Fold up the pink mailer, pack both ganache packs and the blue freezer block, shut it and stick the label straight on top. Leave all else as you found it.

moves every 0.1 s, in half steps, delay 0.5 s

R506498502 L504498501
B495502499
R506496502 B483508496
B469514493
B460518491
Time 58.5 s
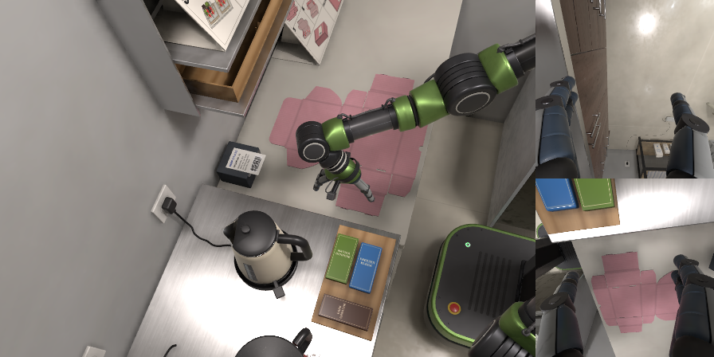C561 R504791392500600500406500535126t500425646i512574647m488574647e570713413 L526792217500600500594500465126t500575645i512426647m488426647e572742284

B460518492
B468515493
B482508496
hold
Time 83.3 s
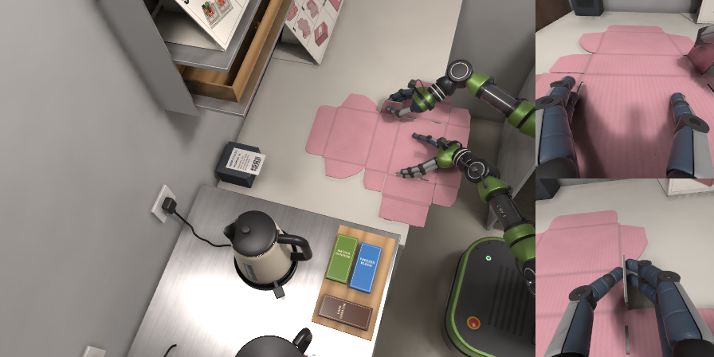C561 R548836488421556526531500595000t500491646i512509647m488508647e655798427 L560843445413540529534506594126t500575645i512426647m488426647e621797331

R533482488495500484500m500480489
R536484488494500485500 Lt500503499
R538486487494498485500 L499526491t500501500
R539490486494498485500 Lt500500501
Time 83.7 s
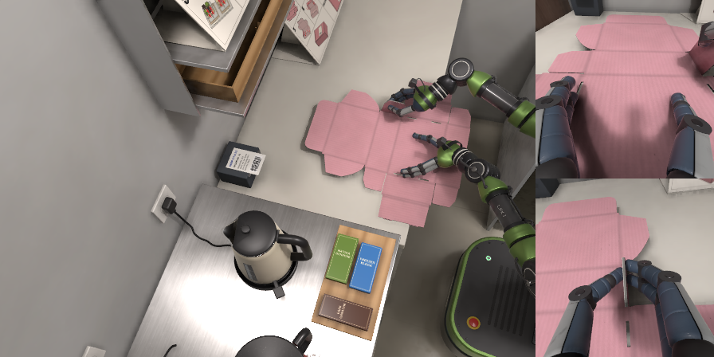C561 R550834487423559525531500595000t500493645i512507646m488508647e655798426 L560843445413540529534507594126t500576645i512426647m488426646e621797331

R540496483494498482500 Lt500498502
R540504483493500480500 Lt500497502
R540512483493500480500 Lt500496502
R538520485492500479500 Lt500495502
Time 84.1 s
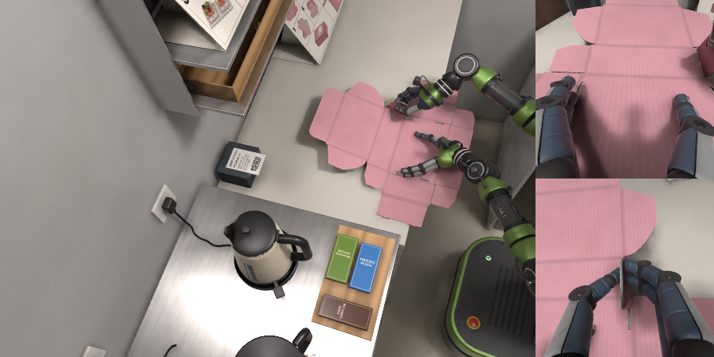C561 R555832486429566524532500595000t500493645i512507646m488508647e657798424 L561843445414540530536507593126t500580643i512426647m488426646e621797331

R537528486492498479500 Lt500494503
R534534485492498479500 Lt500493503
R531540488494498482500 Lt500492503m500505502
R525540490495500486500 Lt500492503
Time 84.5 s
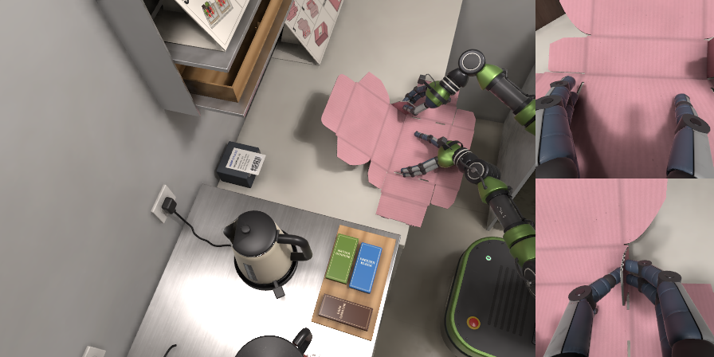C561 R562831484436574522532500595000t500493645i512507646m488507646e659799423 L561843445414540530536507593126t500580644i512426647m488426646e621797331

R515534494 Lt500491504
R506526495t500522487m500480489 Lt500490504
hold
Lt500489504
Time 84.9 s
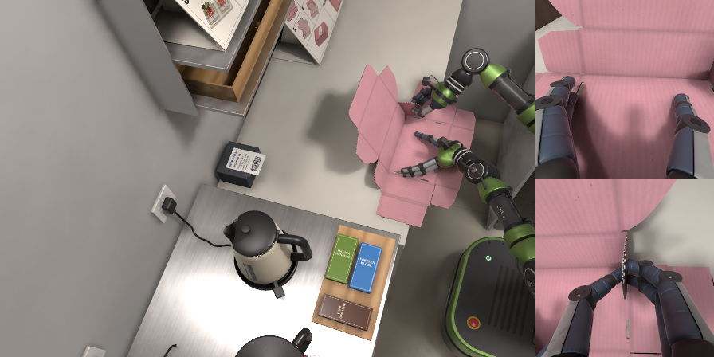C561 R567833482443580519532500595000t500494644i512508646m488507646e659799422 L561843446414540531536507593126t500579644i512426647m488426646e621797331

Lt500489505m500507503
R496514498 Lt500488505
R488504501 Lt500488505
R481496504498498501500 Lt500487505m500508503
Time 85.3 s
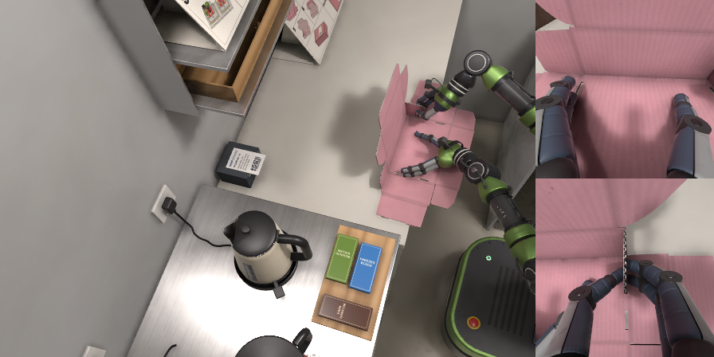C561 R570836481445581519532500595000t500494644i512509646m488508646e661799421 L561843446414540531536507593126t500579644i512426647m488425646e621797331

R472490506501498509500
R467488509505500514500 Lt500486505
R463488510506500518500i500478489 Lm500509503
R461488511507500520500 Lt500486505
R464492509506500518500 Lm500510503
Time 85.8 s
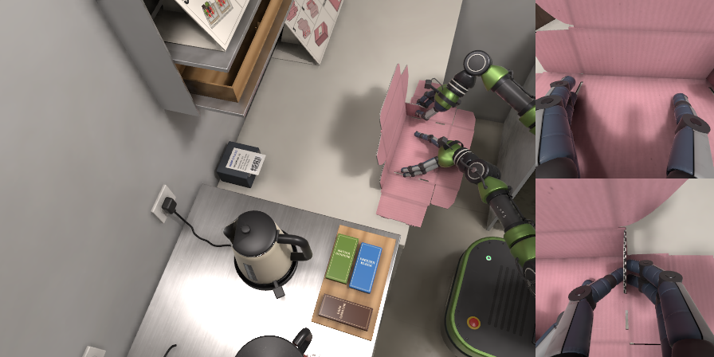C561 R570835481445582519532500595000t500494644i512509646m488508646e660799422 L561843446414540531536506593126t500578644i512426647m488425646e621797331

R469492508505500516500
R475496506502500513500 Lm500511503
R481496504503500510500 Lt500491503
Lm500512504
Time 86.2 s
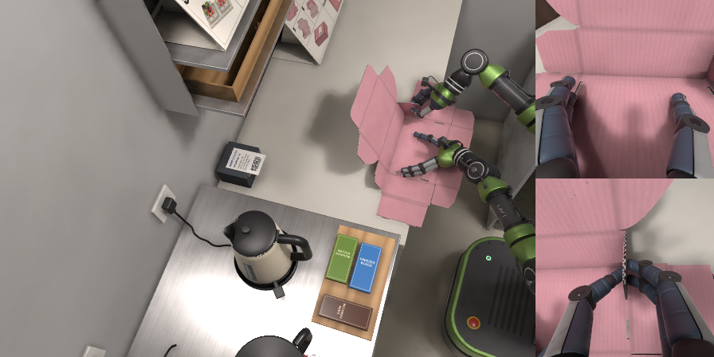C561 R565833482440578520532500595000t500494644i512509647m488507645e659799423 L561843446414540530536506593126t500575646i512426647m488424646e621797331

Lt500492503m500511504
Lt500493503
Lm500512505
Lt500494502
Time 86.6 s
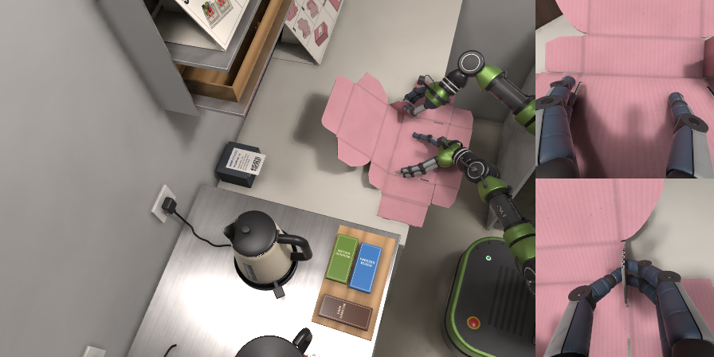C561 R560832484433571522532500595000t500494645i512508647m488507645e658799423 L561843446414540530535506593126t500573646i512426647m488424645e621797332

Rt500516492i500486494m500487495
Rt500504498i500497499m500497499 Lt500494502
Rt500499500i500501500m500501500 Lt500495502
Rt500498500i500502500m500502500
Rt500497499i500503499m500503499
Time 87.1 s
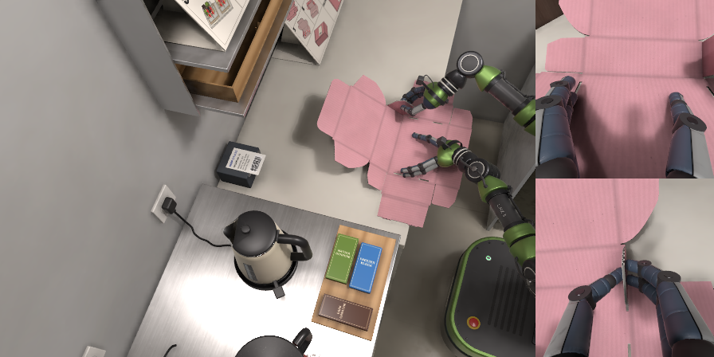C561 R559832485432570523532500595000t500493645i512508647m488507645e658799423 L560843446413541529534506594126t500573647i512426647m488426646e621797332

R499500498t500495500i500506500m500505500
Rt500485500i500514500m500515501 Lt500495501
Rt500478501i500521500m500522502
Rt500473500i500525499m500528501 Lt500496501m500510503
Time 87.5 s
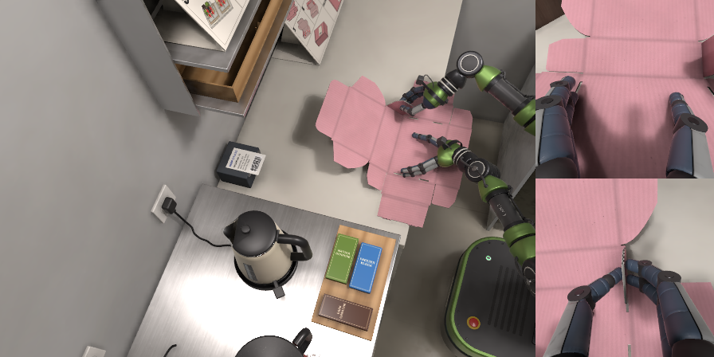C561 R558831485432569523532500595001t500491645i512510647m488509646e658799423 L560843445413541529534506594126t500574646i512426647m488426647e621797332

Rt500472500i500528499m500529500
Rt500472500i500529500m500530500 Lt500496502
Rt500472500i500529500m500529500
Rt500472500i500529500m500522501
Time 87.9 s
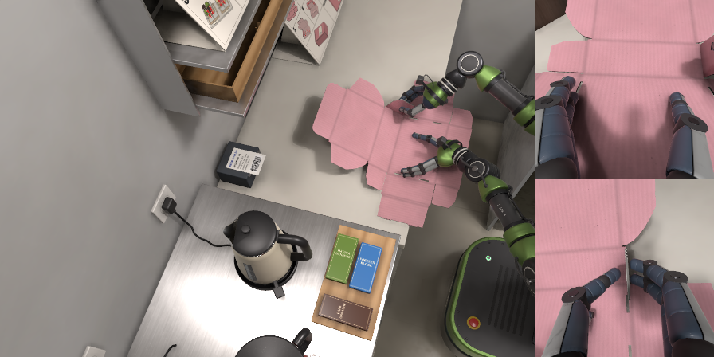C561 R558831485431569523532500595026t500478645i512521647m488521646e658799423 L560843445413541529534506594126t500574646i512426647m488426647e621797332

Rm500515500 Lt500496502
Rt500489499m500510499 Lm500509503
hold
hold
